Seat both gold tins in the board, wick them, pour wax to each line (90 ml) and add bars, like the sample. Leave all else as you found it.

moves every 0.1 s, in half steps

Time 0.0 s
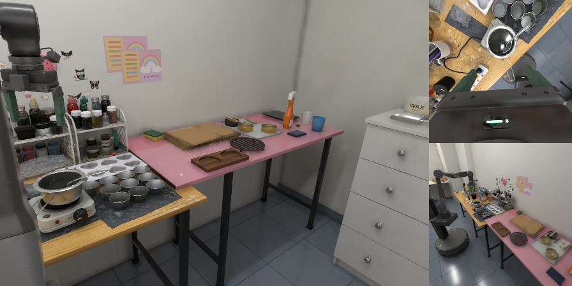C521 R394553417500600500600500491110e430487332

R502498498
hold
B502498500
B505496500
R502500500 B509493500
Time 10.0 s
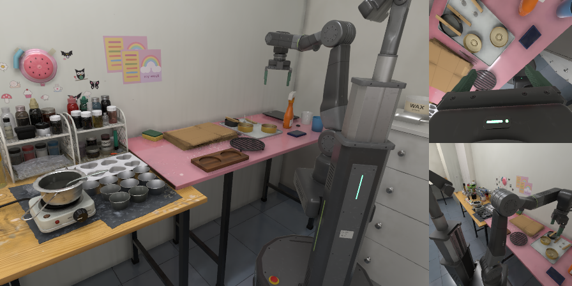C521 R590554630500600500600500494110e625487545

R505568514500472500500
R506584519500464500500
R506594521500462500500
R506594521500462500500
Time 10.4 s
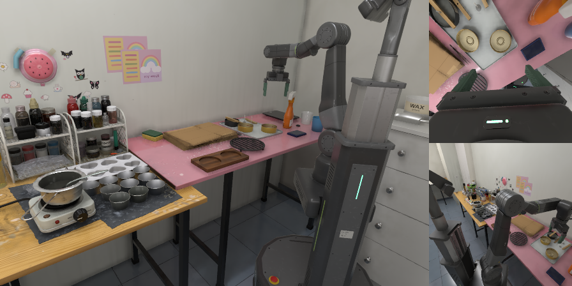C521 R590571634500600500598500518110e622489550

R508592520500460500500
R506590519501462501500
R505582517501466501500
R507572516500470500500
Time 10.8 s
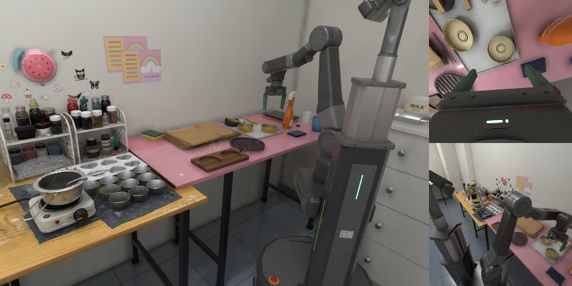C521 R591591638500600500590500544110e618492559

R505558514500476500500
R504544510501482499500
R501530504503486500500
R501520501501490501500
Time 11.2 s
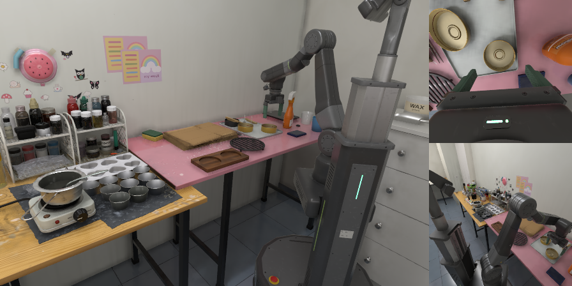C521 R592601641500600500582500557110e616495565

R501510501
R503504500500498500500
R501502499
hold
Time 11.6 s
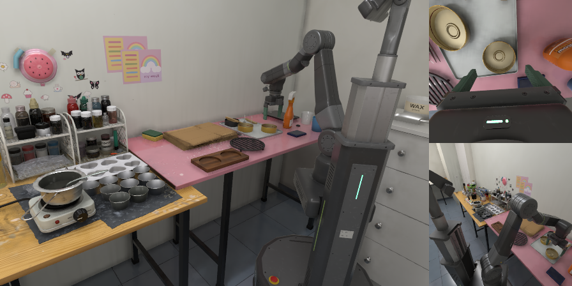C521 R592603641500600500580500559110e615496566

hold
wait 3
R503496497
hold
hold
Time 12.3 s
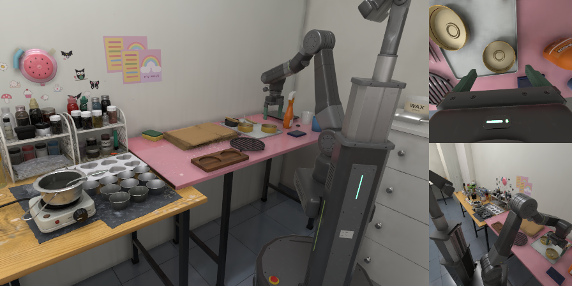C521 R592603641500600500581500559110e615496566

hold
R496512501
R490528507
R488546508
R494554505500498500500
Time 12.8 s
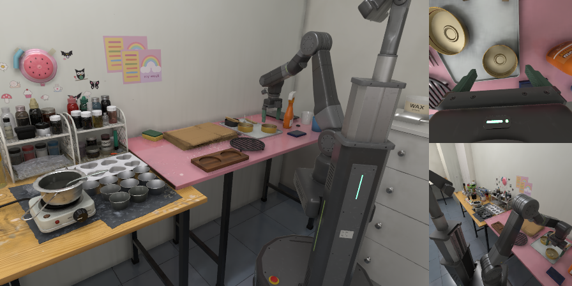C521 R591609642500600500581500559110e613498569

R499552501
R500542500
R501528499
R501516499
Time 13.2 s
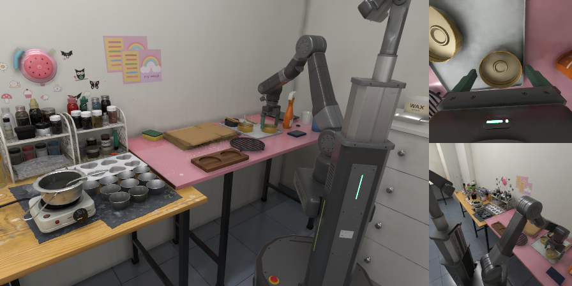C521 R590618643500600500580500560110e610501574

hold
R500500497
R502498496500500500495
hold
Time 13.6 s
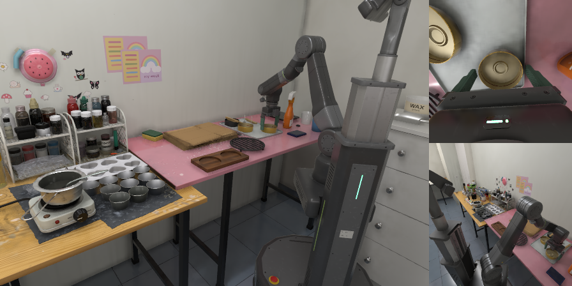C521 R590619643500600500580500560110e610501574

hold
hold
hold
R501498499501500501495
